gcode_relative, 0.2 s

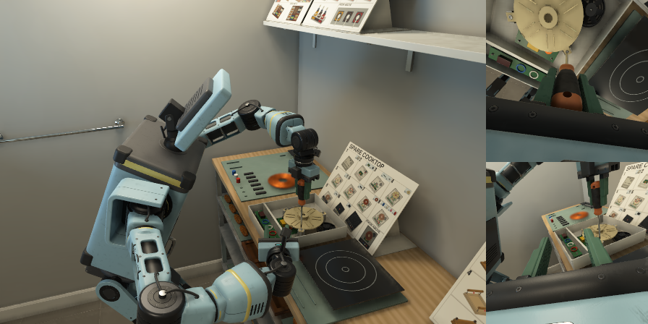R 442 -196 205, 1 100 -1, 100 -1 1, 50. L 547 37 196, 0 0 -100, 59 -81 0, 33. Base. Camera 395 -1115 855, -5 91 -42, 100 3 -4

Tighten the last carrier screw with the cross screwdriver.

T2 G91 G1 X-1.0 Y0.5 Z-0.5 A0.0 B-0.2 C24.8 S0.2
